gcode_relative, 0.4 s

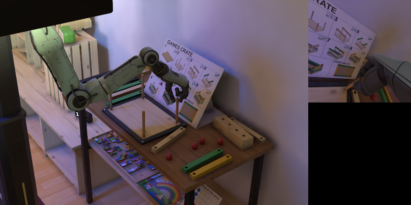R 622 -155 145, 2 -1 -100, 86 -51 2, 3, tips 23 40 149, 21 72 151, 8 54 84, -13 50 75. Base. Camera -604 -1615 1289, 51 68 -52, 80 -60 0

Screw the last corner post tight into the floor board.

G91 G1 X0.0 Y0.0 Z0.0 A0.0 B0.0 C0.0 S0.0
M100 (thumb) -16.6 7.6 0.1
M100 (index) 13.0 -6.5 0.2
